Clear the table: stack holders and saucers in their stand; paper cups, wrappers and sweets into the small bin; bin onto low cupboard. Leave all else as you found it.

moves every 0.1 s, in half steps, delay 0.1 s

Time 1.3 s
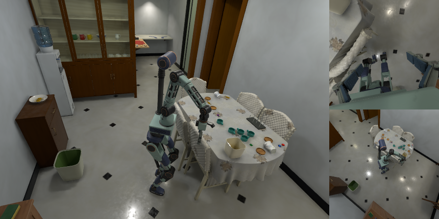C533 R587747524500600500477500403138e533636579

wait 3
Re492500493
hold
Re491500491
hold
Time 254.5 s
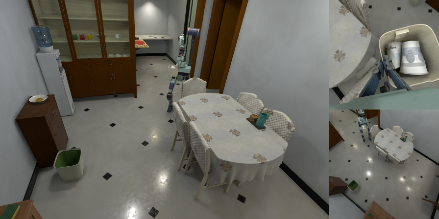C533 R556728876485591460403494523003e569637987

B491490480
B497495491
B504496492
B513491483
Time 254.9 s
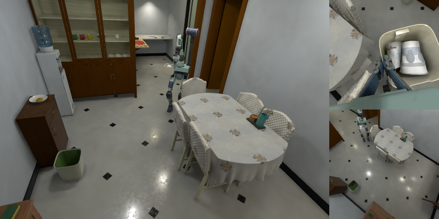C533 R544728883482590461405494530003e563637994

B523483469
B530476457
B536470447
B540466440
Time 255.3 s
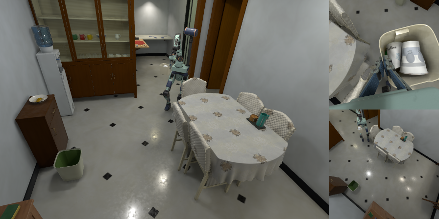C533 R525728880479590463408494538003e553637988

B543464437
B543464436
B542465437
B538468442
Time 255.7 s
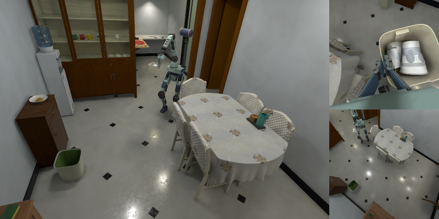C533 R480728880473591468416494554003e529637982

B532473452
B526479462
B518486473
B509493486
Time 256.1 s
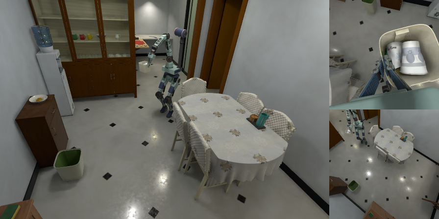C533 R445728887468591472425494566003e508637980

B503498496
B504501500
B509501499
B515500498
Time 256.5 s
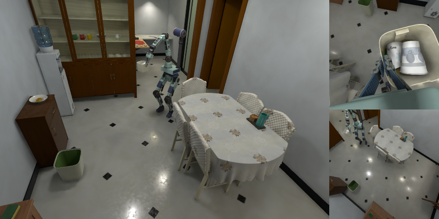C533 R440727888467590473427494568003e505637979

B520499497
B525499496
B530500495
B534500495
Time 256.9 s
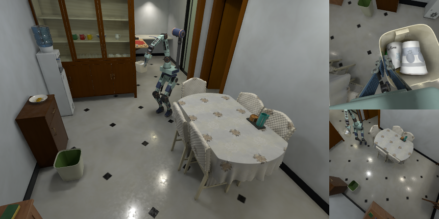C533 R433728883467590473428494569003e499637973

B537500495
B541500494
B545500493
B549500492
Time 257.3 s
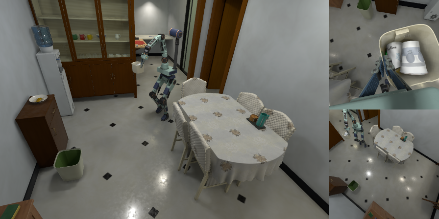C533 R421728873466590474429494570003e488637962

B553499492
B556499492
B559500491
B562500490
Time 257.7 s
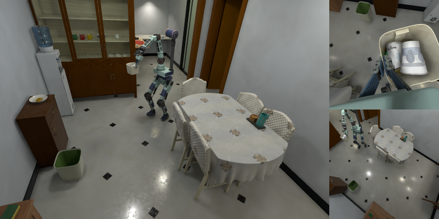C533 R402728859466590475431494572003e472637946

B564500490
B566499490
B569499490
B571499490
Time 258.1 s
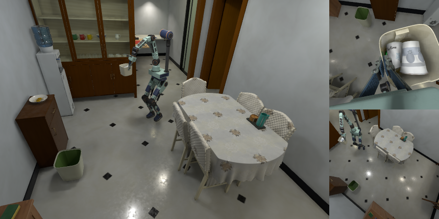C533 R380728842465590476433494574003e452637927

R500500500 B572500489
B573500489
B575500489
B575499489
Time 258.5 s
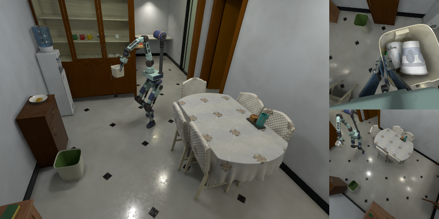C533 R354728824464590477435494576003e429637906

B575499488
B574499489
B575500489
B574500489
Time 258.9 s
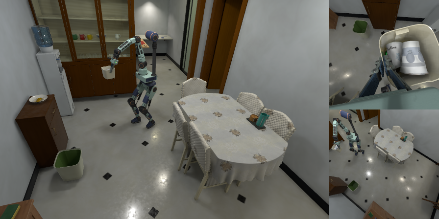C533 R326728806464591478438494578003e404637886

B573499489
B571499489
B570499489
B567500490
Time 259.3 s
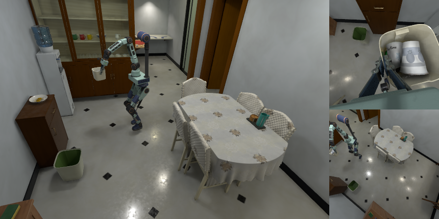C533 R298728789463590479441494580003e379637866

B565500490
B563500491
B560499491
B558499491
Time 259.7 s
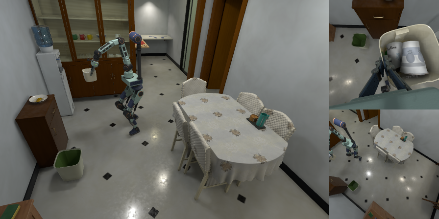C533 R273728775462591481443494582003e356637850

B553500492
B550500493
B546500493
B543500493
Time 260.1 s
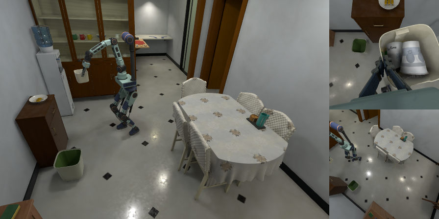C533 R252728764462591482445494583003e337637837

B539500494
B534500495
B530500496
B525500496
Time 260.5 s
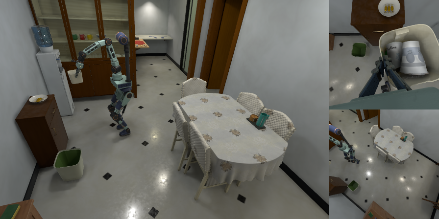C533 R236728756461591482447494584003e322637827

B520500497
B516500498
B511500498
B506500499
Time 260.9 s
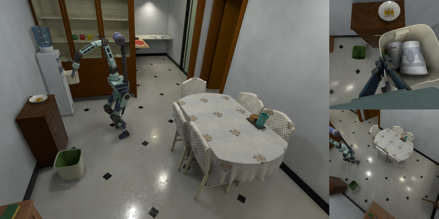C533 R228728752461591483448494585003e315637823

B504500498
B509503490
B520507476
B533511461
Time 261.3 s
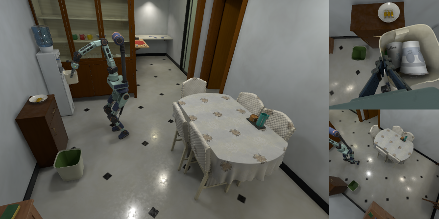C533 R225727752461590483449494586003e312637821

B544514449
B552517440
B557518434
B561518429
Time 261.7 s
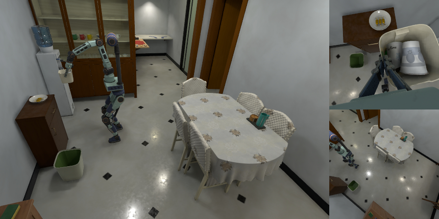C533 R203728755459590489462494592003e300637811

B561518429
B558518432
B552516438
B545514446
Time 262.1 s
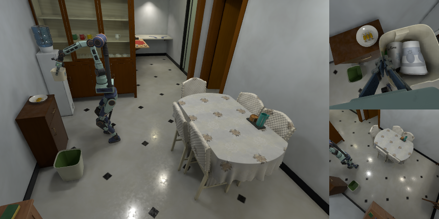C533 R172728765458591498482494598003e279637799

B537512457
B525509470
B513505484
hold
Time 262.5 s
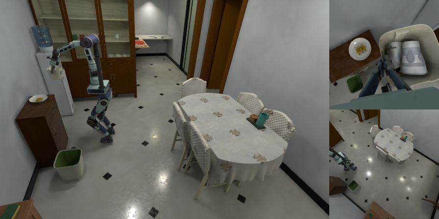C533 R154728775458591503495494600003e265637795

hold
hold
hold
hold
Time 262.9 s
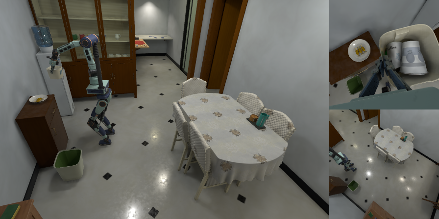C533 R154728776458590504496494600003e264637794

hold
R499508470500498500500
R496520438500496500500
R493528413503496501500
R493530400502494499500
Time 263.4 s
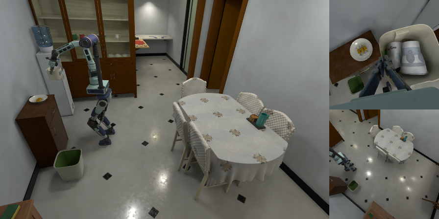C533 R154730769458591503495494600003e261638795

R493532391500492500500
R492534391498492501500e436522490
R492534393498494501500e433526483
R492534393500494500500e435528473
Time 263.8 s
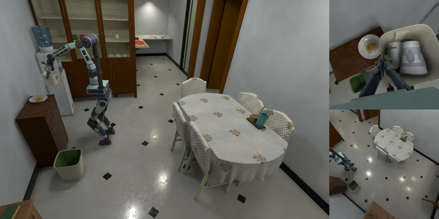C533 R152737747458591502490493599003e248642793

R494534392501492502500e437530463
R493534391501492502500
R492534393498494501500
R492534393498494501500
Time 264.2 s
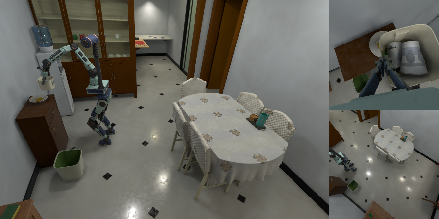C533 R150745723457590500485493599003e233649785

R493534395500492500500
R493532395501492502500e453548440
R492532393499492503500
R492534393498494501500
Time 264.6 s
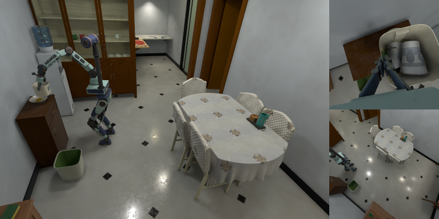C533 R149752700458591498480493598003e222659771

R493532395500494500500
R492534393501492502500
R491534394499492503500
R492534398499494503500e487572424
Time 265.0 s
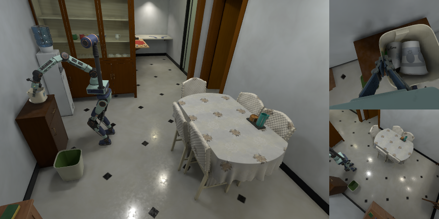C533 R147760676458591496476493597003e215672754

R494534410499494503500
R493534428498494501500
R495530452
R495528471
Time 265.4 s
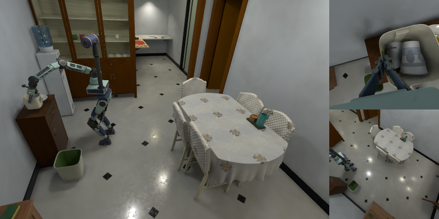C533 R146768656458591494472493596003e214688738

R497524484
R498518492501498502500
R501510497
hold
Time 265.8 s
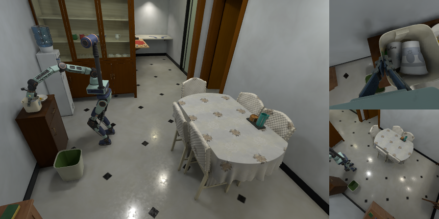C533 R146774652458590493471494595003e214693733

hold
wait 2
R500498500
hold
hold
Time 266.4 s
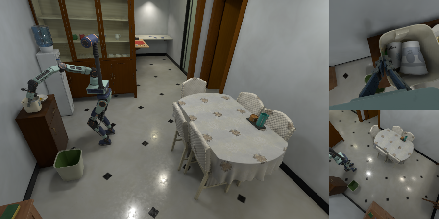C533 R146774652458590493470494595003e214693733

hold
R501502502
R501506502
R500508500
R500508500
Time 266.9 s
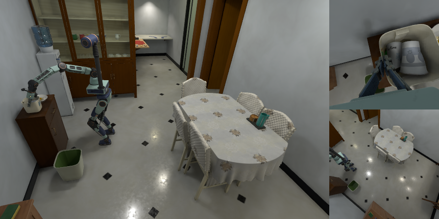C533 R146775652458590493470494595003e214693733

R500508500
R501508502
R503508501
R500508500
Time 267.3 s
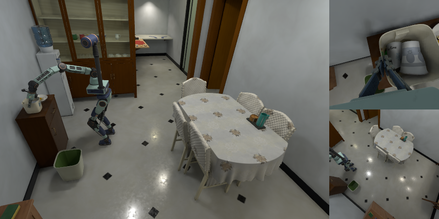C533 R146777652458590493470493595003e214694733

R500508500
R500508500
R500498500
R500498500
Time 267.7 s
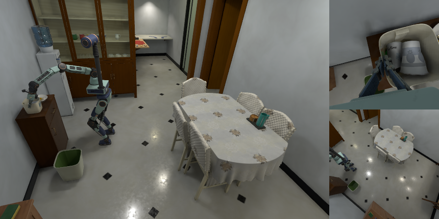C533 R146778652457590493470493595003e214695733

hold
hold
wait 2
R502500499500500500522
R503500501
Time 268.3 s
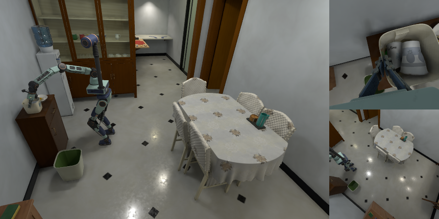C533 R146778652458590493470493595003e214695733

hold
R500500500499500498500
R500502500
hold
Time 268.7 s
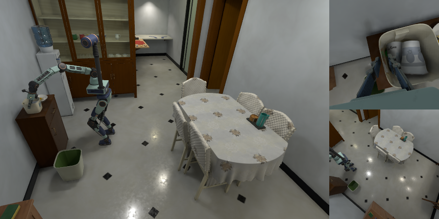C533 R146778652458590493470494595028e214695733

hold
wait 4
R497500499
hold
hold
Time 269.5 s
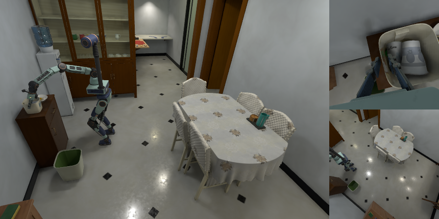C533 R146778652458591493470494595028e214695733

hold
R500476500
R500450500500500500503
R503430503
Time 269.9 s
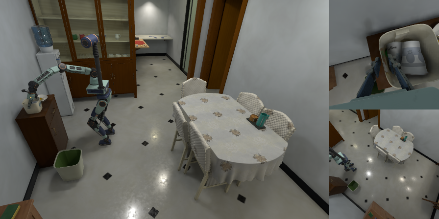C533 R146777652458591493470494595028e214694733

R510426508500498500522
R531432528498488501500
R555446552497478499540e504404591
R573458572497472497532e512400611
